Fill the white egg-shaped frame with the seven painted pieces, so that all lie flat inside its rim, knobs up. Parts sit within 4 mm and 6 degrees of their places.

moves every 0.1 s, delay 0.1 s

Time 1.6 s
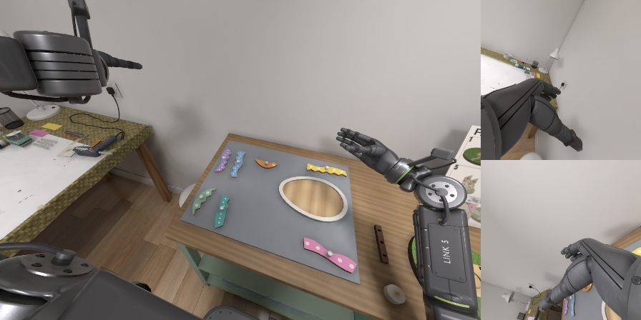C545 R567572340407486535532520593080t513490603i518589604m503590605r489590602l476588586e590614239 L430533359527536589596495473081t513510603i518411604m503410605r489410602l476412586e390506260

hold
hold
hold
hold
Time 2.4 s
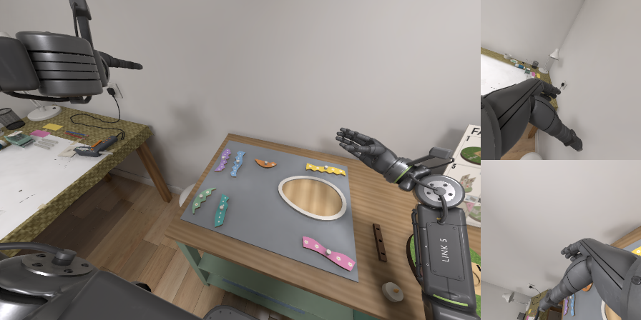C545 R567572341407486535532520593080t513490603i518589604m503590605r489590602l476588586e589614240 L430534359527536589596495473081t513510603i518411604m503410605r489410602l476412586e390506262

Lm500501500
Li498500500m500513500r500507501l500501501
Li497500500m500540488r500532497l501517506
Li496500500m501546471r501553476l505544499
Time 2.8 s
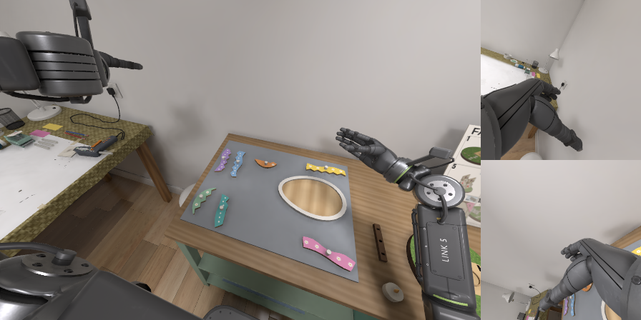C545 R567572341407486535532520593080t513490603i518589604m503590605r489590602l476588586e589614240 L430534359527536589596495473081t513510603i517411604m503420605r489415603l476414587e390506261

Li497500500m502534461r502545460l506552476
Lm502514470r501521460l504533460
Ll501510468
Lr500500494
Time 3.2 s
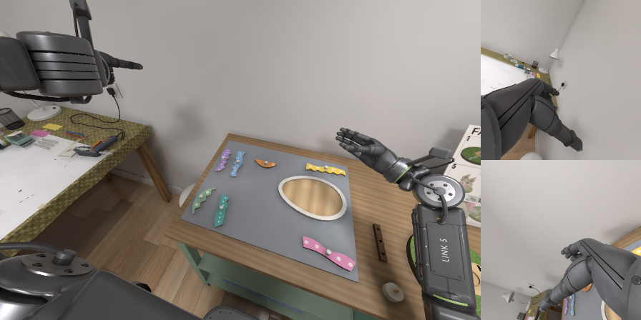C545 R567572341407486535532520593080t513490603i518589604m503590605r489590602l476588586e589614240 L430534359527536589596495473061t513510603i513411604m505463567r491467565l482468565e390506261

Lm500500499r500500498
L501500498r500500498l500500498
L502504498498501497500
L506512499495503492500e498503502
L511521498491505486500e496506504
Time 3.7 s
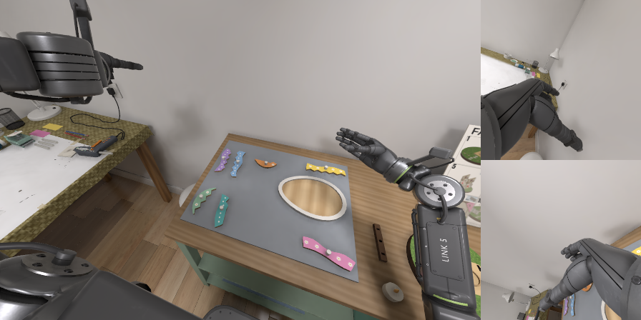C545 R567572341407486535532520593080t513490603i518589604m503590605r489590602l476588586e589614240 L431534359528536589596494473061t513511603i513411604m505463563r491467556l482467550e390506262

L518529497487506479500e494509506
L526536494484508472500e492513507
L536539490481510464500e491516507
L545537486478511456500e490518508
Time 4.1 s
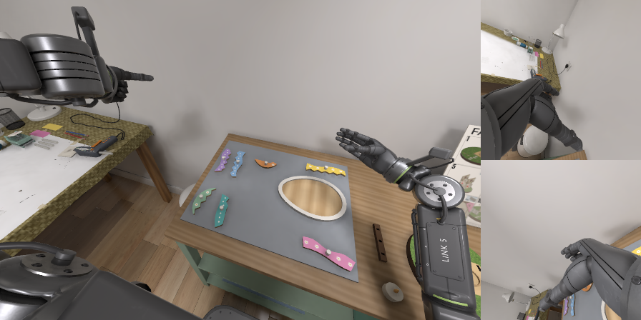C545 R567573341407486535532520593080t513490603i518589604m503590605r489590602l476588586e589614240 L437544359542540581590469469061t513511603i513411604m505463563r491467556l482467550e388509263

L554529483477510448500e489521510
L560517481476509441500e488524511
L562503482475506435500e488528513
L558486486475503430500e488531514
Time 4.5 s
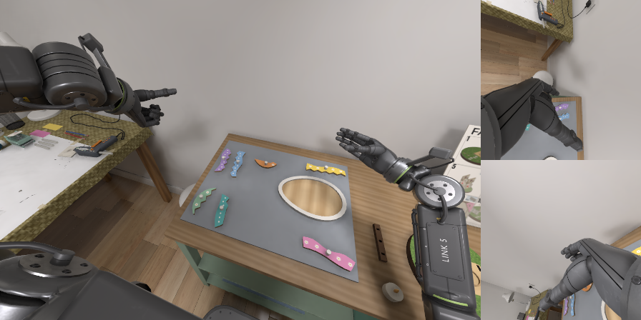C545 R567572341407486535532520593080t513490603i518589604m503590605r489590602l476588586e589614240 L452554354568530567560424473061t513511603i513411604m505463563r491467556l482467550e385516266

L549471493475498425500e489533515
L535460504473491423500e490536517
L516457516471485423500e491538517
L497462529468479425500
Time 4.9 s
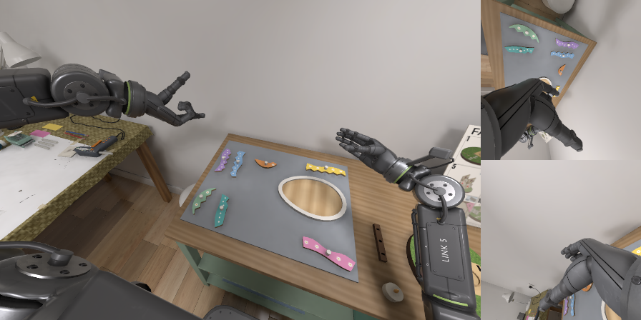C545 R567573341407486535532520593080t513490603i518589604m503590605r489590602l476588586e589614240 L473546350573480566469405505061t513511603i513411604m505463563r491467556l482467550e381526271

L480476539465473428500e495540519
L468496544461469434500e498538519
L461520544457467441500e500536518
L460542538454466448500e502535518
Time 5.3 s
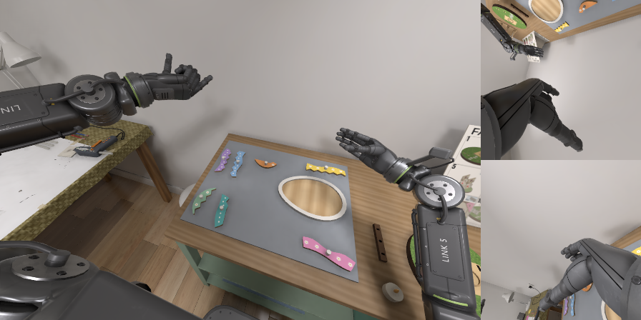C545 R567573341407486535532520593080t513490603i518589604m503590605r489590602l476588586e589614240 L469536361530466589410459515061t513511603i513411604m505463563r491467556l482467550e379538277

L465560528451467456500e504533518
L473573514450470464500e505530517
L482578500450474472500
L491577488452478479500
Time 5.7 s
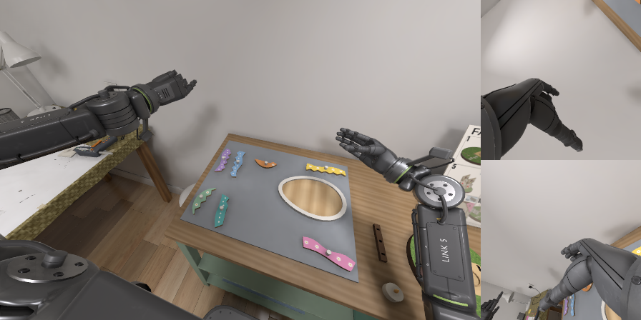C545 R567573341407486535532520593080t513490603i518589604m503590605r489590602l476588586e589614240 L454556375482525595405522476061t513511603i513411604m505463563r491467556l482467550e380549283

L498570478455482484500
L503560473460486488500
L505548471465490492500
L506537473472493494500
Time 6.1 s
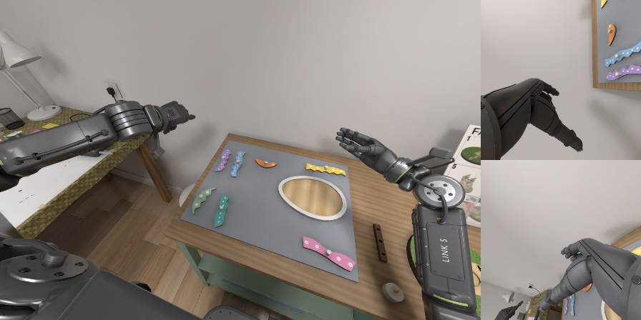C545 R567572341407486535532520593080t513490603i518589604m503590605r489590602l476588586e589614240 L451580370474570566419521446061t513511603i513411604m505463563r491467556l482467550e382557287

L505525478479496497500
L503515486487498498500
L502506492
hold
